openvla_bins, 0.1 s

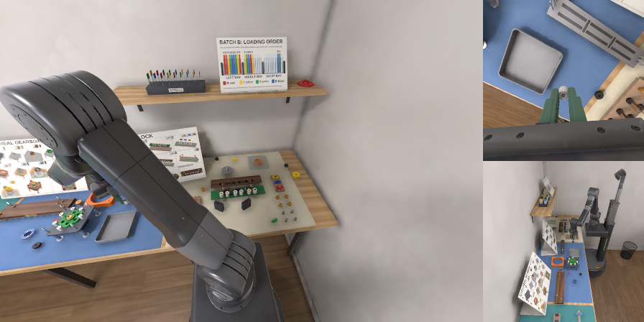R -487 161 670, 1 75 66, 73 -46 51, 13. Base. Head -9 41. Camera 723, 0 -75 -66

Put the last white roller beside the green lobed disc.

112 131 124 128 125 126 0 128 128 128 128 128
